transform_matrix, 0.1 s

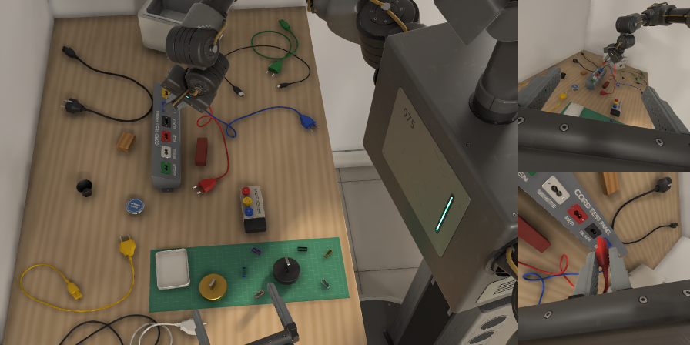R 413 -553 155, 30 -47 -83, 68 -51 53, 16. L 450 66 366, 4 -100 -7, -100 -4 2, 110. Camera 540 442 1263, -18 -55 -82, -95 31 0
right matrix: 0.669 0.679 0.302 0.413 0.725 -0.507 -0.466 -0.553 -0.163 0.531 -0.832 0.155; gripper: 0.016
left matrix: 0.027 -0.999 0.039 0.450 -0.069 -0.040 -0.997 0.066 0.997 0.024 -0.070 0.366; gripper: 0.110

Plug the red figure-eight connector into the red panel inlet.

right matrix: 0.599 0.759 0.256 0.424 0.744 -0.408 -0.530 -0.539 -0.298 0.507 -0.809 0.141; gripper: 0.000
left matrix: 0.026 -0.999 0.038 0.450 -0.069 -0.040 -0.997 0.067 0.997 0.023 -0.070 0.367
